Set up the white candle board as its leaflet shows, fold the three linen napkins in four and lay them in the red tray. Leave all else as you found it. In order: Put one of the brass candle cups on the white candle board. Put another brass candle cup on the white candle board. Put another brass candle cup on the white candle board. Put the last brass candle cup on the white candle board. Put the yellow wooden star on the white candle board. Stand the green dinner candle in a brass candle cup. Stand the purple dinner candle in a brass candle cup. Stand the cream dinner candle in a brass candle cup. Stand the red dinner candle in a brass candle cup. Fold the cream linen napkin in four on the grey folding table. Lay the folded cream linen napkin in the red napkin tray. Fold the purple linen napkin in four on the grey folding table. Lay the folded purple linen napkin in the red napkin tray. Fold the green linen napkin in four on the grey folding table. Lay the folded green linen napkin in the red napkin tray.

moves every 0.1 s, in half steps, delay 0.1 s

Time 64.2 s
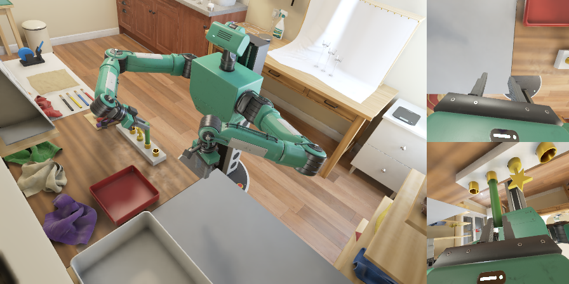C542 R453693475570564532458500591020e403657550 L516691416500600500444500583048e607654412

hold
R500510502
R500512502
R502512504
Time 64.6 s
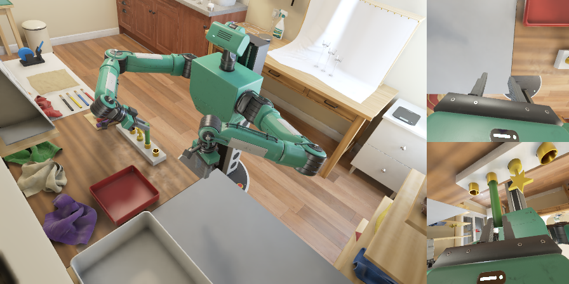C542 R453694475570564532458500591020e403658550 L516691416500600500444500583048e607654412

R502510504
hold
R500508502
hold
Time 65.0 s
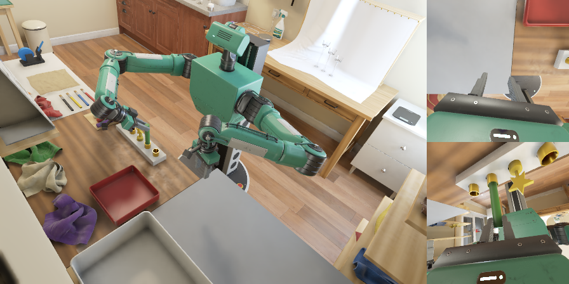C542 R453695475570564532458500591020e403658550 L516691416500600500444500583048e607654412

hold
R502506504
R502510504
R502512504
R500514504
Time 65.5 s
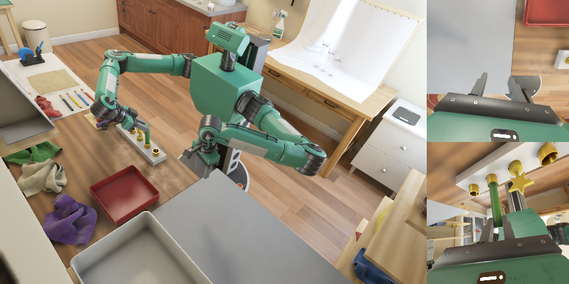C542 R453695475570564532458500591020e403659550 L516691416500600500444500583048e607654412

R502516502
R502516502
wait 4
R502518504
hold
hold
R502512504
R502510504500500502516
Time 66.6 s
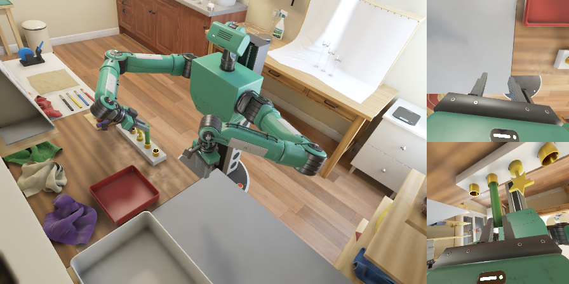C542 R453695475570564532458501591020e403659550 L516691416500600500444500583048e607654412

R502508504
hold
hold
hold
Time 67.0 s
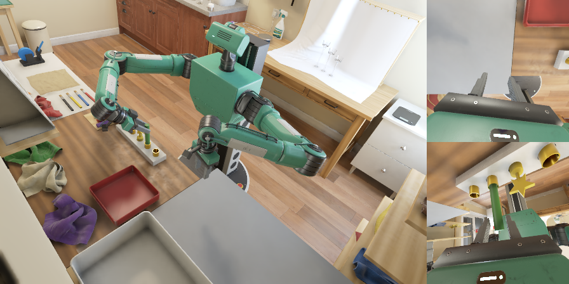C542 R453696475570564532458500591036e403659550 L516691416500600500444500583048e607654412

hold
hold
R488486497
R479468492
R467452489
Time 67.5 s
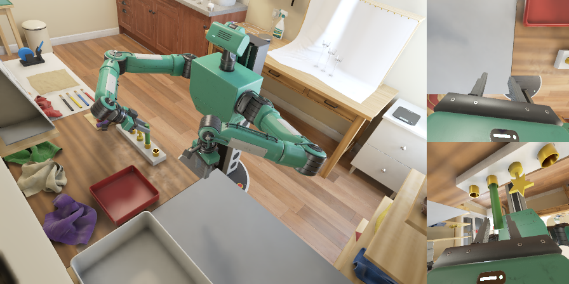C542 R452695475569564532458500591036e403659550 L516691416500600500444500583048e607654412

R455444491500500502497
R443458510493496510500e504468506
R433482533489494519500
R428498549486492525500
